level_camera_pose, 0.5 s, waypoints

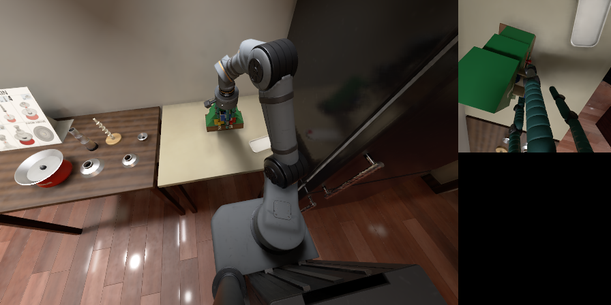R -15 602 599, -3 98 19, 92 10 -38, 73. Camera 1542, 0 84 54, 100 0 0
R496650400497598519592510462073

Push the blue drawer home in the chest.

R497653395495596528592515464074
